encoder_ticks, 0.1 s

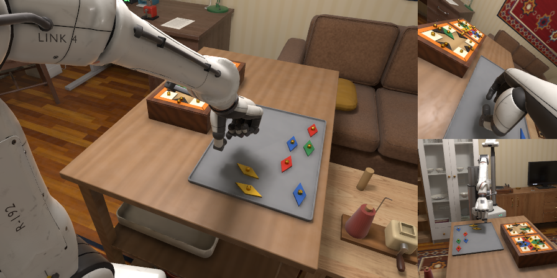R joints 27 -5 129 0 21 -12, 521 -205 72, 0 0 -100, 91 -42 0, 5, tips 24 48 155, 25 86 157, 8 62 105, -14 57 94, -30 56 84. Torso joints 342. Base. Camera -87 -218 578, 77 8 -63, 13 -99 3
2358,1996,3517,2048,2292,1907,5,24,48,155,25,86,157,8,62,105,-14,57,94,-30,56,84,342,0,0,2048

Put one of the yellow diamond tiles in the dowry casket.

2438,1975,3563,2236,2289,1643,5,24,48,155,25,86,157,8,62,105,-14,57,93,-30,56,84,342,0,0,2048
